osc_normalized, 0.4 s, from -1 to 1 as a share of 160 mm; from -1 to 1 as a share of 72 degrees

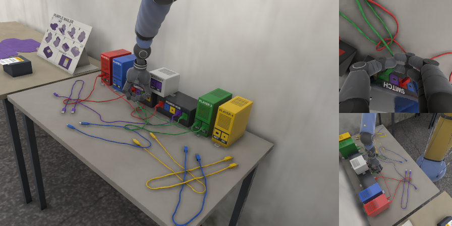R 690 -685 46, 16 7 -99, 13 99 9, 0, tips 0 -9 159, 15 4 160, -15 6 162. Base. Camera -518 -732 673, 86 -9 -50, -4 -99 11

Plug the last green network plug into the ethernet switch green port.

[0.014, -0.015, 0.002, -0.028, -0.022, 0.002, 1.00, 0.000, -0.055, 0.039, 0.000, 0.045, 0.026, 0.000, 0.051, 0.034, 0.000, 0.000, 0.000]
